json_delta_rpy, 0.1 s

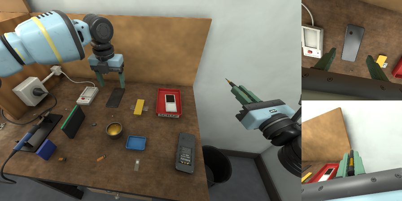R 580 -217 144, 94 34 0, 34 -94 -1, 12. L 641 226 76, 0 -1 -100, 1 -100 1, 76. Base. Head 8 45. Camera 236 11 411, 70 10 -71, 14 -99 0

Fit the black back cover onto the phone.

{"right": {"grip": 0.00}, "left": {"position": {"x": -2.2, "y": 0.4, "z": -9.6}}}
